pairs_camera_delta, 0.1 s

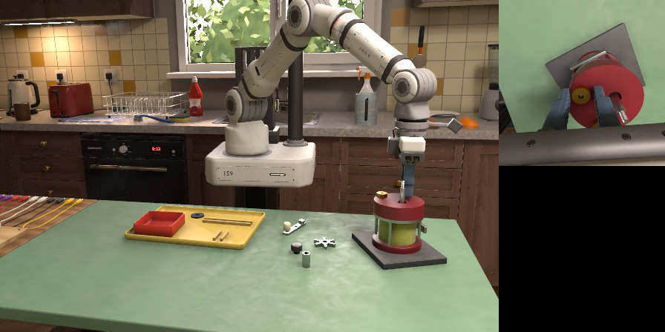R 345 50 1030, 1 97 24, -22 24 -95, 30. Base. Camera 438, -2 -97 -24

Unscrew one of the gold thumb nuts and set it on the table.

position x=+0 y=+2 z=+1 | base forward=+0 left=+0 turn_left=+0.0
